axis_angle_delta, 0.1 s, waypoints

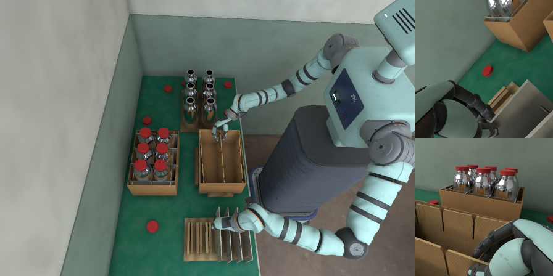R 501 -46 117, 0 66 -75, 100 0 0, 8, tips 13 29 105, 20 49 105, 5 50 105. L 528 364 134, 0 0 -100, -100 0 0, 0, tips 13 -33 105, 20 -46 105, 5 -45 106. Base. Camera 640 567 1086, -7 -54 -84, -100 3 6

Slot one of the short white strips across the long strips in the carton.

right position: 0.0 -0.1 0.0; rotation: 0.97 -0.22 -0.10 0.6; gripper: 0.7; thumb: 0.0 0.0 0.0; index: 0.0 0.0 0.0; middle: 0.0 -0.1 0.0
left position: 0.0 0.0 1.3; rotation: -0.54 -0.61 -0.57 0.8; gripper: 0.1; thumb: 0.1 -0.8 -0.3; index: -0.1 0.2 0.0; middle: 0.0 0.4 -0.2
base: -0.1 -0.1 0.0
